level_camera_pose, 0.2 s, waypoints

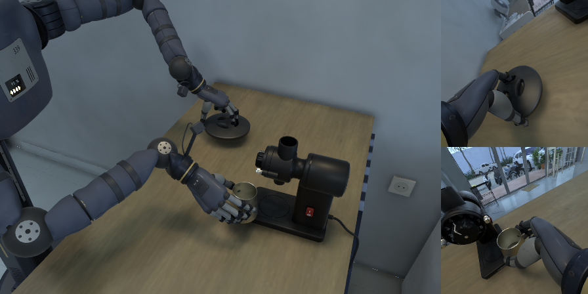R 61 629 606, 74 61 28, 36 -1 -93, 61, tips 14 11 125, 21 89 127, 4 85 126, -12 84 121, -28 86 109. L 3 669 987, 8 100 -1, -99 8 7, 88, tips 14 8 124, 23 -94 126, 5 -96 126, -10 -42 56, -22 -42 51. Base. Camera 717, 1 61 79, 100 -1 0
R515657401574561528536499407061t500500500i500500500m500500500r500500500l500500500 L501667497508600499401508507088t500500500i500500500m500500500r500500500l500500500 B500500500

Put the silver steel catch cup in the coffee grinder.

R524658406574561529537499407047t499514499m501487498l500501500 L501667497508600499401508507073t500479503i501513501m499508500r500501501l501500500
